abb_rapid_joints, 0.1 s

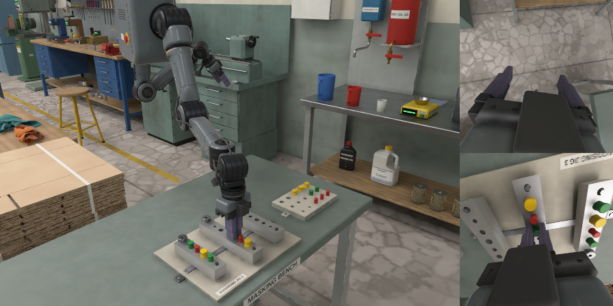R joints -2 25 95 63 0 -88 -23, -1 -786 883, 0 -2 -100, -95 -32 1, 14. L joints -9 -5 4 135 -45 -92 39, 430 198 1083, 57 0 -83, 0 -100 0, 94. Torso joints 578. Base. Camera -405 -1616 1526, 40 83 -39, 90 -44 -2
T_ROB_R: MoveAbsJ [-2.1,25.3,94.6,63.3,0.1,-87.9,-23.3], vmax, fine, tool0;
T_ROB_R: g_MoveTo 13.8;
T_ROB_L: MoveAbsJ [-9.4,-5.1,4.0,135.1,-45.1,-91.5,38.8], vmax, fine, tool0;
T_ROB_L: g_MoveTo 94.0;
Set_torso [577.8];
Set_base [0.0,0.0,0.0];

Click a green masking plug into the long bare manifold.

T_ROB_R: MoveAbsJ [-2.1,25.9,94.7,62.3,0.1,-88.3,-23.3], vmax, fine, tool0;
T_ROB_R: g_MoveTo 0.0;
T_ROB_L: MoveAbsJ [-9.2,-5.8,4.5,135.3,-44.9,-91.9,37.8], vmax, fine, tool0;
Set_torso [576.3];
Set_base [-0.1,0.0,0.0];
